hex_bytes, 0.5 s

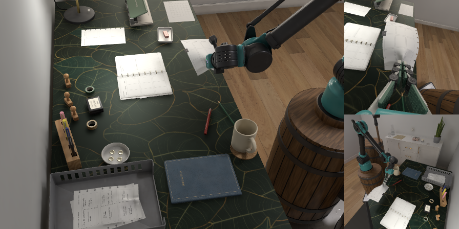R 181 957 1211, -9 69 71, 99 0 13, 2. Camera 1109, 2 72 70, 100 -3 0

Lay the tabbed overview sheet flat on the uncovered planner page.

878685851A12802616F54
